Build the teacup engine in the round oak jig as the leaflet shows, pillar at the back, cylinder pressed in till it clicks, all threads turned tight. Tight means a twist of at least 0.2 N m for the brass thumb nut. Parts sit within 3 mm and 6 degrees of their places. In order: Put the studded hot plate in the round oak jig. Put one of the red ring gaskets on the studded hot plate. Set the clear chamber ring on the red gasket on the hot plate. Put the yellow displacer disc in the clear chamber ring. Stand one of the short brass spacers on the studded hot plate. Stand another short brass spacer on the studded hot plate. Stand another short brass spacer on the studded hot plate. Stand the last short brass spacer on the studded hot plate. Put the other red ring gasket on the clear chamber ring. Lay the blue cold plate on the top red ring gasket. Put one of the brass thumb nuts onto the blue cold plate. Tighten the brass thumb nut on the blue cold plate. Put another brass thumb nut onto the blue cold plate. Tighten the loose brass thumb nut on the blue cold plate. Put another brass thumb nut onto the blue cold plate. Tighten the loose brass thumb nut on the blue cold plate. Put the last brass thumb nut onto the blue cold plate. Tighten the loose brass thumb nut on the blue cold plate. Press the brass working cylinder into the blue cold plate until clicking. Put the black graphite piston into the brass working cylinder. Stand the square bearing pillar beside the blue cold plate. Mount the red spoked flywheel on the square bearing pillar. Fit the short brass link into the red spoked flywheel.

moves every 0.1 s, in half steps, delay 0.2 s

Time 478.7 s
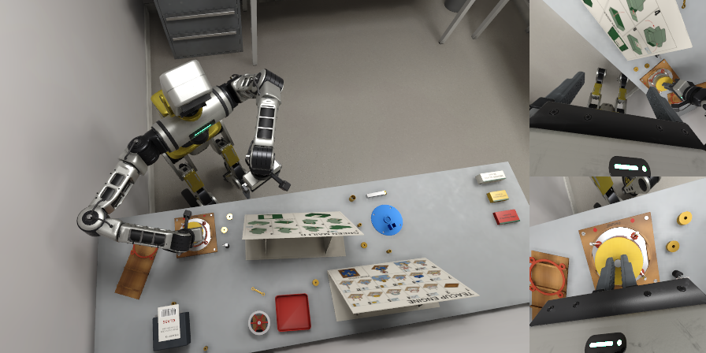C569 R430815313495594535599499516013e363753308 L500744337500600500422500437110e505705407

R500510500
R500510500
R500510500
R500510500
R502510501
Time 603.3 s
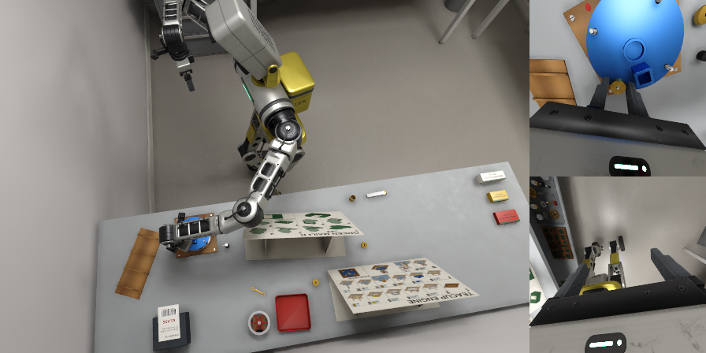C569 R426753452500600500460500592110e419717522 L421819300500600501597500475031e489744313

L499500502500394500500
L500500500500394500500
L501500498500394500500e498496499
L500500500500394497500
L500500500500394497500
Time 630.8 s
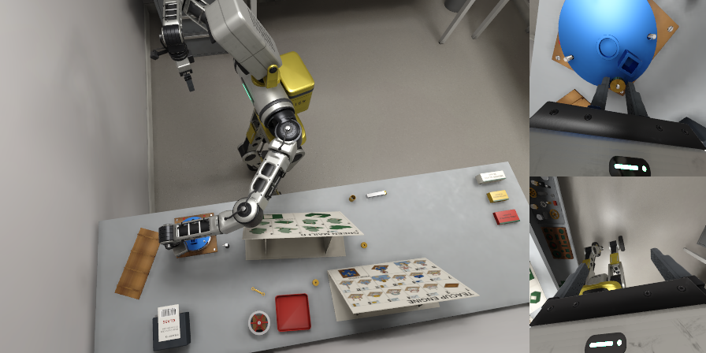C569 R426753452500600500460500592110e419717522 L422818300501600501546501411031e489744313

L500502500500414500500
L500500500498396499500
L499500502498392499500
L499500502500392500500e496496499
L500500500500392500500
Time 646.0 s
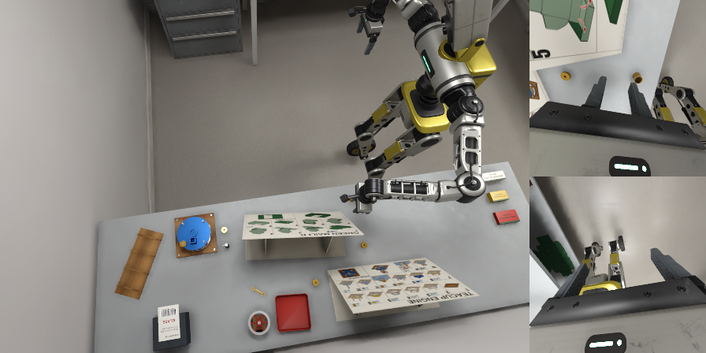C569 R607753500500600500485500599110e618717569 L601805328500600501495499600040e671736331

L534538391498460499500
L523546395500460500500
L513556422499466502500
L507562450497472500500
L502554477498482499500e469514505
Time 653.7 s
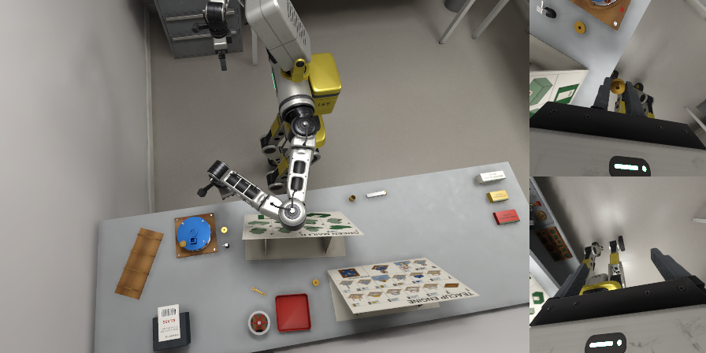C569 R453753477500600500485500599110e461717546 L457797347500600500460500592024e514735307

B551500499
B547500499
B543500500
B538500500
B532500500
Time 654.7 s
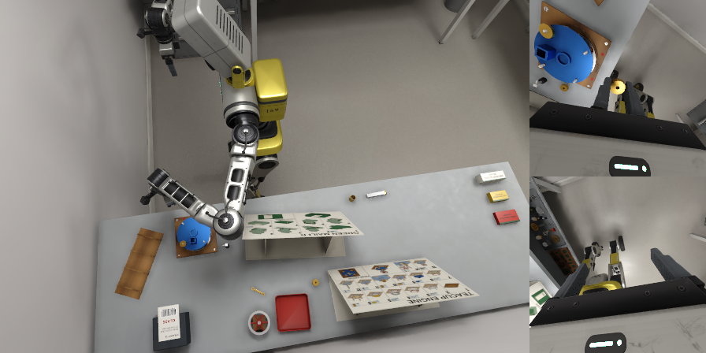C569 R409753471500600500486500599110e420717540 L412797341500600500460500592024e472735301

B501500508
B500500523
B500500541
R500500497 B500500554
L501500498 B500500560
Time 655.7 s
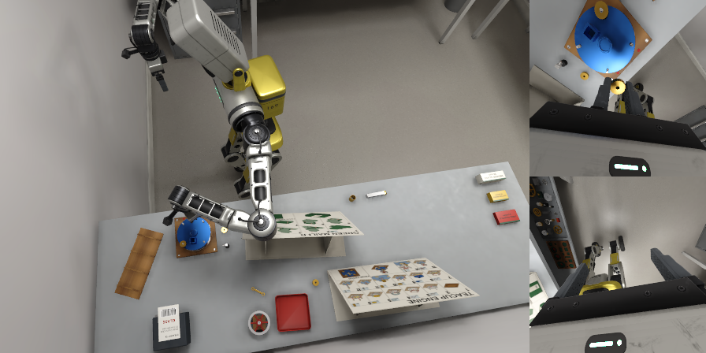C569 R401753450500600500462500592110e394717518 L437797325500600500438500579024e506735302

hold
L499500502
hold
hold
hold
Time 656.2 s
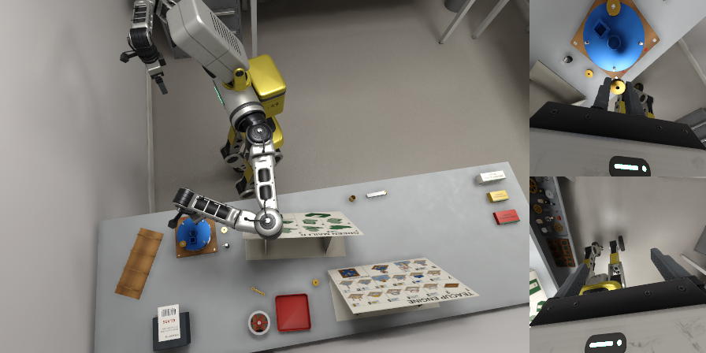C569 R401753449500600500460500592110e393717518 L438797324500600500437500578024e506735302

L504522498
L505544496
L505556496500498500500
L504558498
L504550498
L501536498
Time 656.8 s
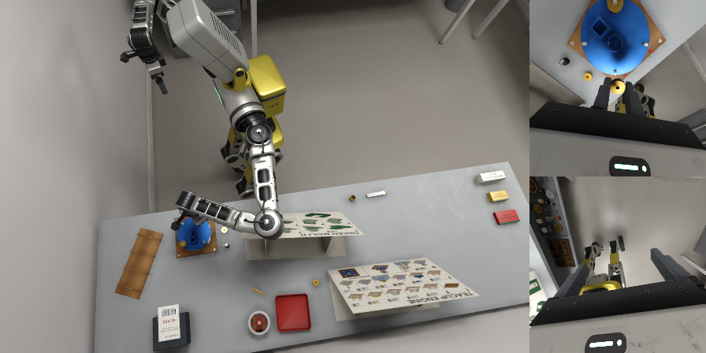C569 R401753449500600500460500592110e393717518 L439809324500600500437500577024e505737302

L500518500
hold
hold
hold
hold
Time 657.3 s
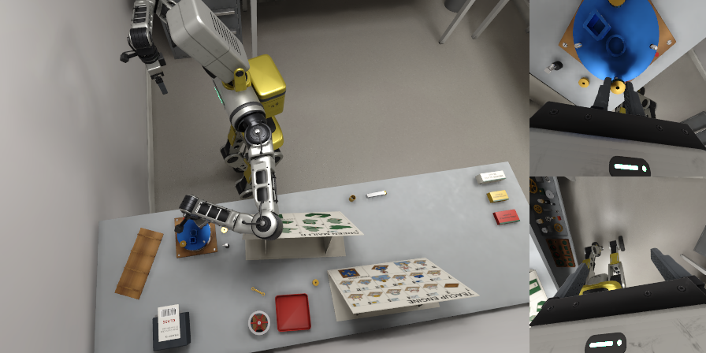C569 R401753449500600500460500592110e393717518 L439813324500600500437500577024e505739302

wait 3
L503502500500504497500
L504504498
hold
L500504500
L500508500
L500510500
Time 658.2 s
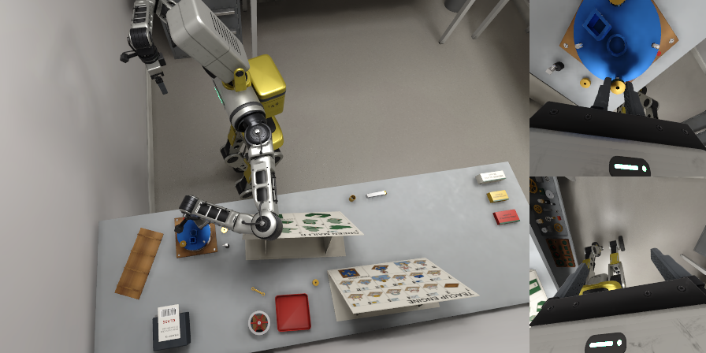C569 R401753449500600500460500592110e393717518 L439814323501600500438501579024e504739302

L500510500
L500510500
L500508500
L500508500
L500510500
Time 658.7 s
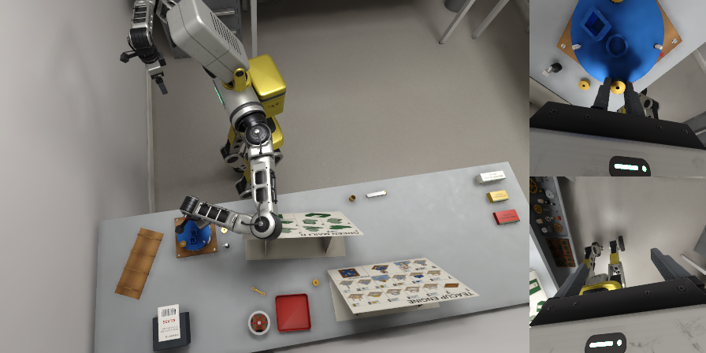C569 R401753449500600500460500592110e393717518 L439817323501600500438501579024e504739302

L500510500
L500510500
hold
L500500500
hold
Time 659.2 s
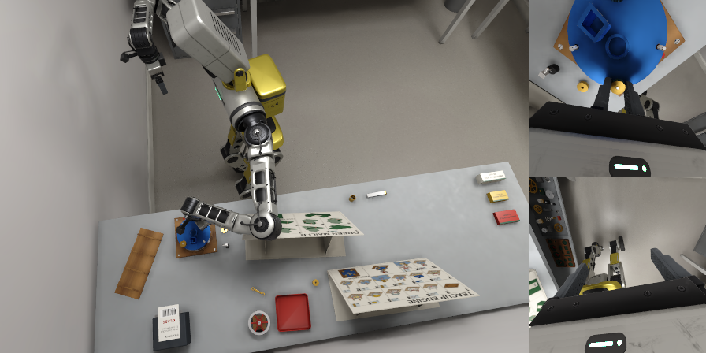C569 R401753449500600500460500592110e393717518 L439819323501600500438501579024e503740302

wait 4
L499500502500544500500
L499500502500586500500
L500500500503600500500
L500500500503602500500
L500500500503602500500
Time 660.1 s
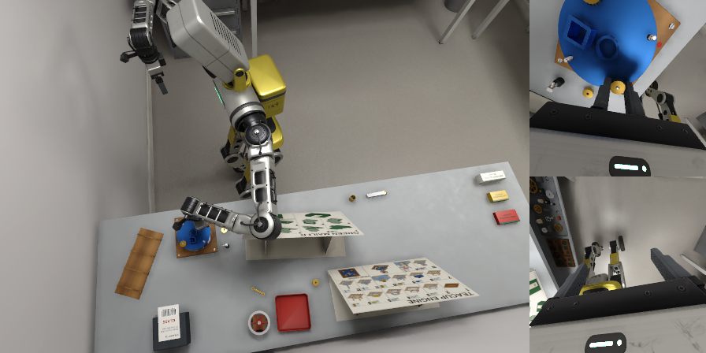C569 R401753449500600500460500592110e393717518 L439819323501600500485500599024e503740302

L500500500503600500500e498494499
L500500500503600500500
L500500500503602500500
L498500499503602500500
L498500499503602500500
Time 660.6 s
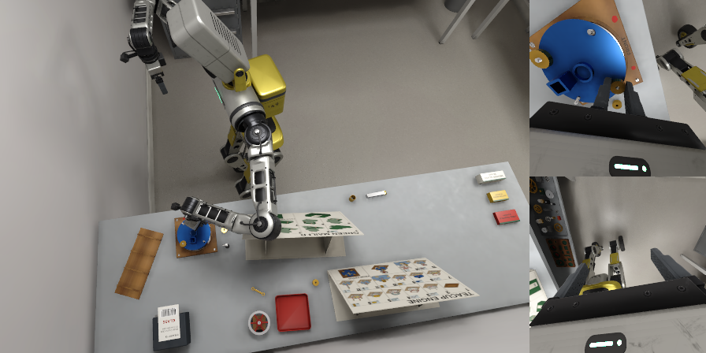C569 R401753449500600500460500592110e393717518 L439819323501600500572499569024e503740302

L498500499503602500500e498494499
L498500499502600501500
L498500499502600501500
L498500499502602501500
L498498499502602501500
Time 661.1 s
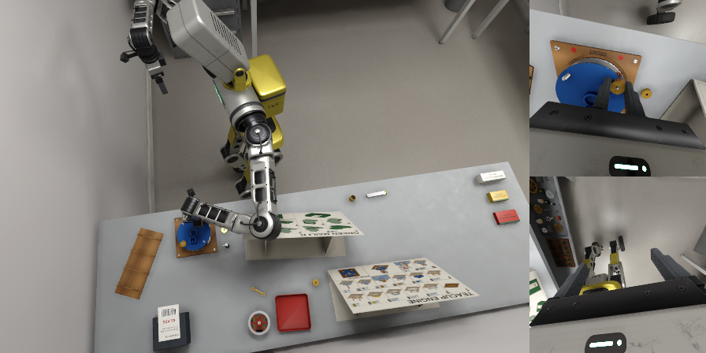C569 R401753449500600500460500592110e393717518 L440819324501600500598499480024e503739302

L498498499500602500500e496494499
L496498499502602501500
L496498499502602501500
L497498498502602501500
L498498499502594501500
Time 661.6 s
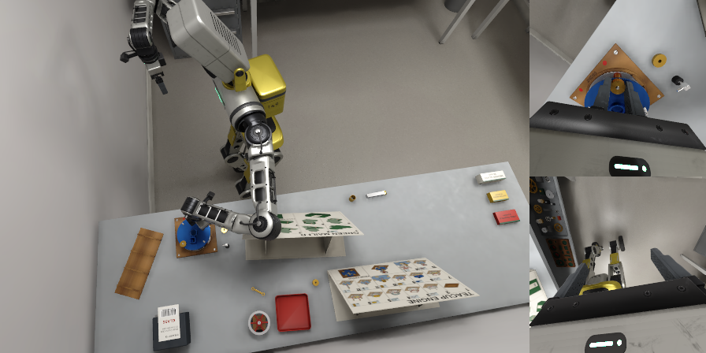C569 R401753449500600500460500592110e393717518 L440819323502600500539499408024e503739301

L497498500502558501500
hold
hold
L497498500502500501500
hold
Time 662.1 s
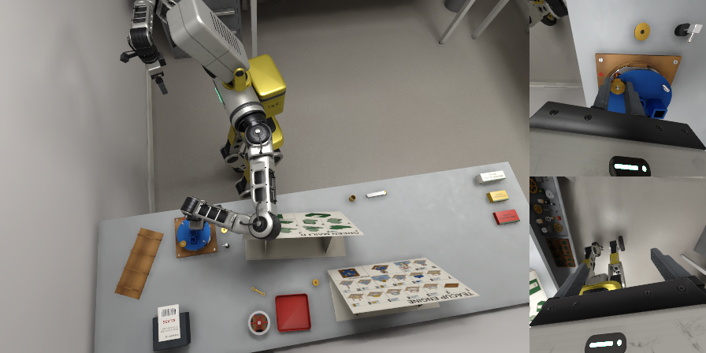C569 R401753449500600500460500592110e393717518 L440819323502600500495500400024e503739301

L497500500500500500510
L497500500500500500507
hold
hold
L501500498502492501500
L500500500500456500500
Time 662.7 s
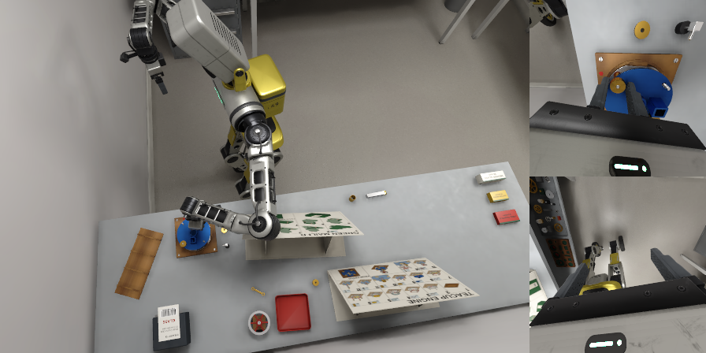C569 R401753449500600500460500592110e393717518 L439819323502600500494500400031e502739301

L500500500498418499500e498498499
L500500500497402500500
L500500500499398502500
L502500501500398500500
L500500500498398499500e498496499
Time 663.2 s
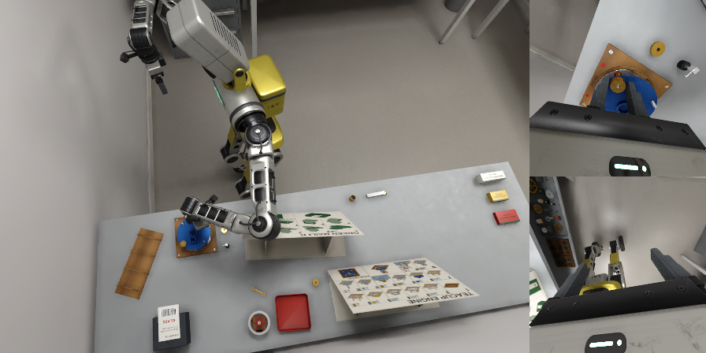C569 R401753449500600500460500592110e393717518 L439819323501600500561499421031e503739301

L500500500498398499500
L500500500499400502500
L500500500499398502500
L500500500498398499500
L500500500498398499500
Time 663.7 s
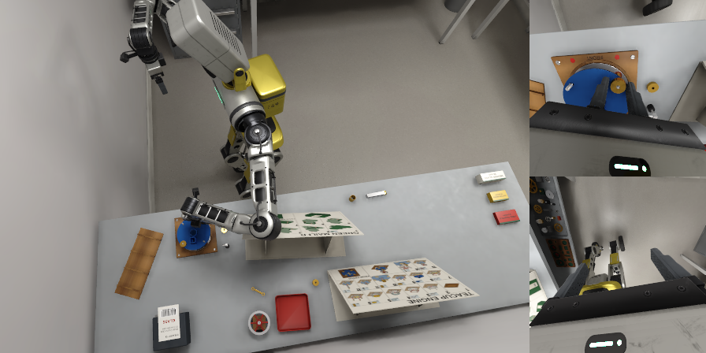C569 R401753449500600500460500592110e393717518 L439819323501600500600499505031e503739302

L500500500500398500500e497500500
L500500500500398500500
L500500500497398500500
L500500500498400499500
L500500500500400500500
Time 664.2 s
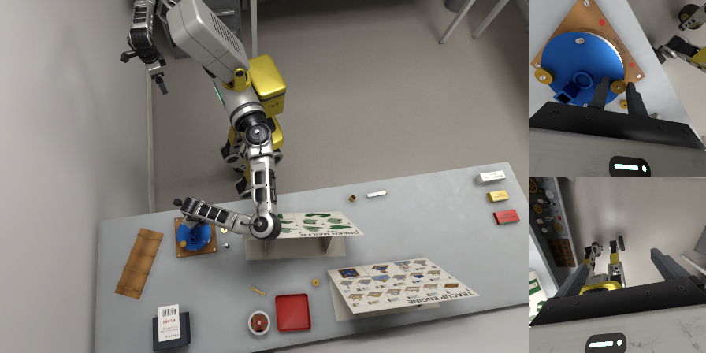C569 R401753449500600500460500592110e393717518 L439819323501600500544500590031e503740302

L500500500499398502500e500498500
L500500500497398500500
L500500500498398499500
L500500500500398500500
L500500500499398502500
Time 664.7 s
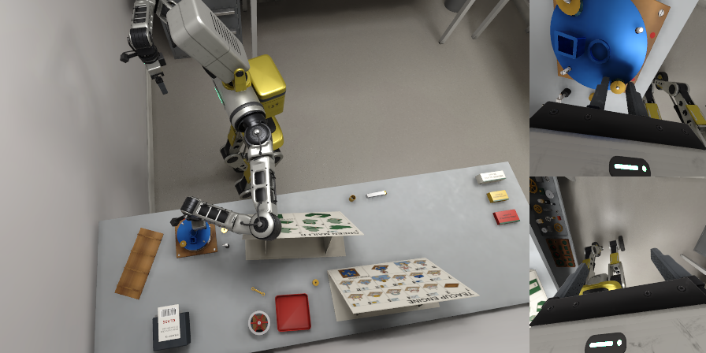C569 R401753449500600500460500592110e393717518 L439819323502600500451501587031e503740302

L500500500500398500500e500498500
L500500500500398500500
L500500500497398500500
L502500501498398499500
L500500500500406500500
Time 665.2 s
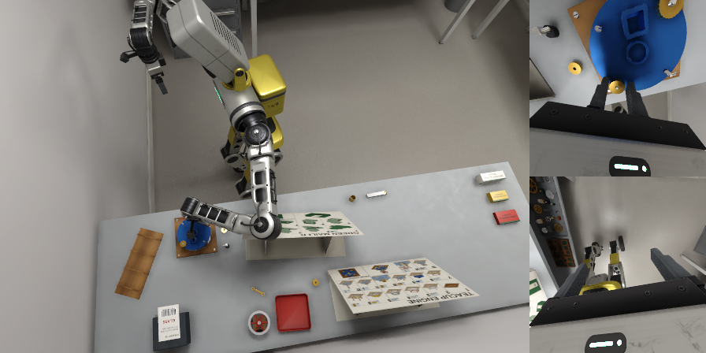C569 R401753449500600500460500592110e393717518 L439819323501600500400501509031e503741302

L500500500500442500500
L500500500500480500500
L500500500
L500500500500500500485
hold
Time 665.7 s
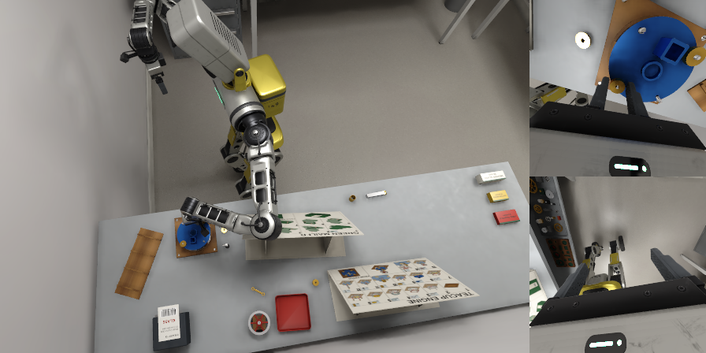C569 R401753449500600500460500592110e393717518 L439819323501600500404502473031e504741302

hold
hold
L498500499499508502500
L498500499500544500500e500490497
L498500499500582500500
L498500499502598501500
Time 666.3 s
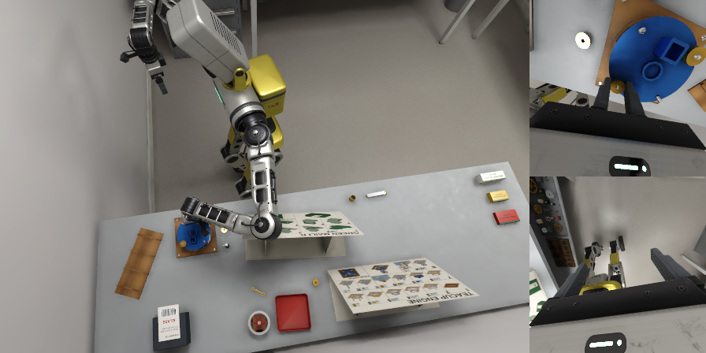C569 R401753449500600500460500592110e393717518 L439819323502600500401502487024e503741302

L498500499502602501500
L500500500502602501500
L500500500502602501500
L500500500502602501500
L500500500503602500500e496492499
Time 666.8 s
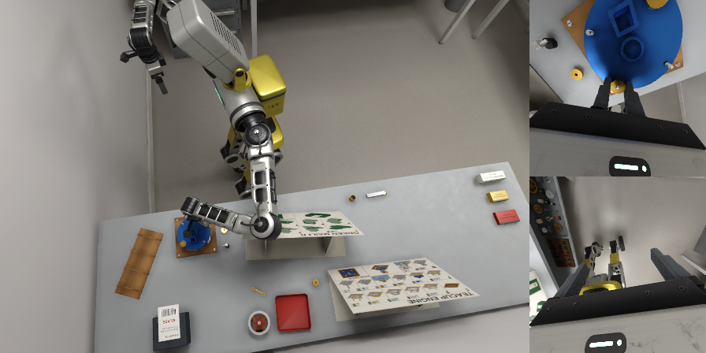C569 R401753449500600500460500592110e393717518 L439819323501600500432501574024e503741302

L500500500501602498500
L498500499502602501500
L498500499503602500500
L500500500503602500500
L500500500502602501500
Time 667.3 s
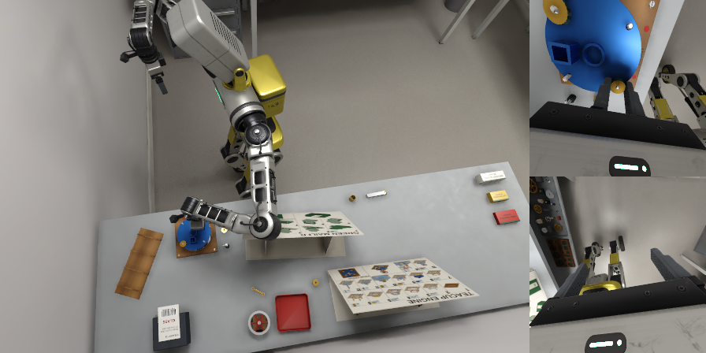C569 R401753449500600500460500592110e393717518 L439819323501600500513500599024e503740302

L500500500502602501500
L498500499501602498500
L498500499501602498500e497492498
L498500499503602500500
L498500499503602500500
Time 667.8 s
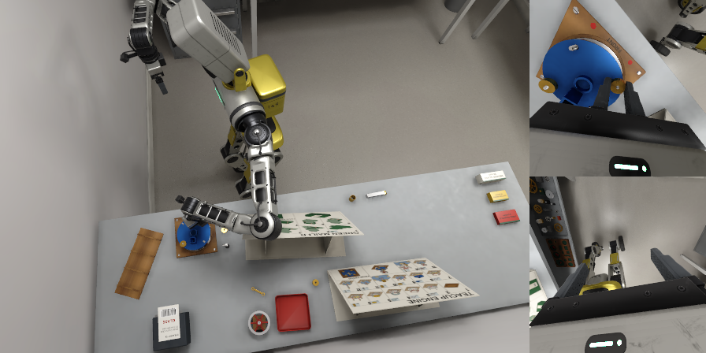C569 R401753449500600500460500592110e393717518 L439819323501600500589499546024e503739302

L498500499500602500500
L498500499500602500500
L498498499500602500500
L498498499500602500500e496492499
L498498499503602500500
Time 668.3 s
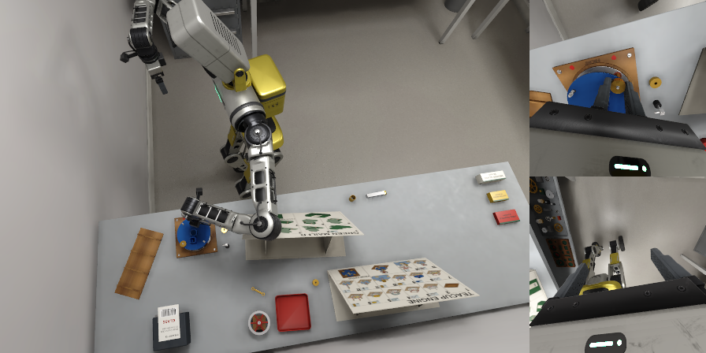C569 R401753449500600500460500592110e393717518 L439819323501600500583499444024e503739302

L498498499503602500500
L498500499502602501500
L497500500502594501500
L497498500502558501500
L497498500502520501500
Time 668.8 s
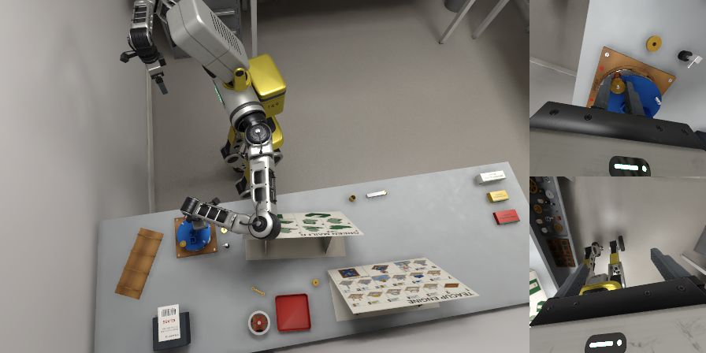C569 R401753449500600500460500592110e393717518 L440819323502600500504500400024e502739301

hold
hold
L498498499500500500510
L498498499500500500507
hold
